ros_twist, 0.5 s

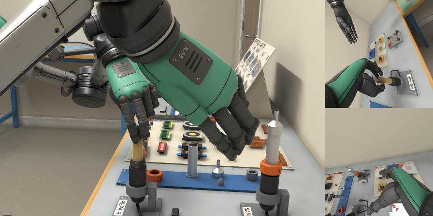R 537 -227 271, 4 75 -66, 88 -34 -33, 96, tips 15 -12 123, 21 106 124, 4 106 125, -13 107 122, -28 104 102. L 446 -3 164, 26 8 -96, -34 94 -1, 23, tips 15 -26 124, 24 -64 125, 6 -65 125, -10 -42 57, -22 -41 52. Camera 479 -702 402, 2 96 -26, 100 -2 2

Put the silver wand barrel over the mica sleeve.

right_twist: {linear: {x: 0.000, y: 0.000, z: 0.000}, angular: {x: 0.00, y: 0.00, z: 0.00}}
right_gripper: {position: 0.096}
right_thumb: {thumb_x: 0.000, thumb_y: 0.000, thumb_z: 0.000}
right_index: {index_x: 0.000, index_y: 0.000, index_z: 0.000}
right_middle: {middle_x: 0.000, middle_y: 0.000, middle_z: 0.000}
right_ring: {ring_x: 0.000, ring_y: 0.000, ring_z: 0.000}
right_little: {little_x: 0.000, little_y: 0.000, little_z: 0.000}
left_twist: {linear: {x: 0.038, y: 0.048, z: 0.098}, angular: {x: 0.01, y: -0.02, z: 0.11}}
left_gripper: {position: 0.040}
left_thumb: {thumb_x: -0.001, thumb_y: 0.018, thumb_z: 0.000}
left_index: {index_x: 0.000, index_y: -0.017, index_z: 0.000}
left_middle: {middle_x: 0.000, middle_y: -0.020, middle_z: 0.000}
left_ring: {ring_x: 0.000, ring_y: 0.004, ring_z: 0.010}
left_little: {little_x: 0.000, little_y: 0.002, little_z: 0.007}
